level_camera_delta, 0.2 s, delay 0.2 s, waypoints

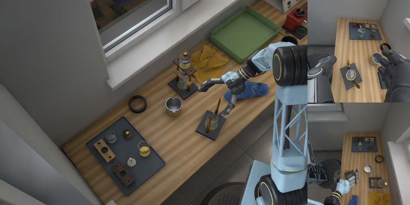R 230 1269 725, -68 67 -32, -52 -13 84, 130, tips 0 -78 176, 30 75 178, 0 75 178, -30 75 178. Camera 1564, -4 87 49, 100 5 0

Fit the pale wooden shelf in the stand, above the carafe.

R407528474527477495474t500511500i500483500m500483500r500483500
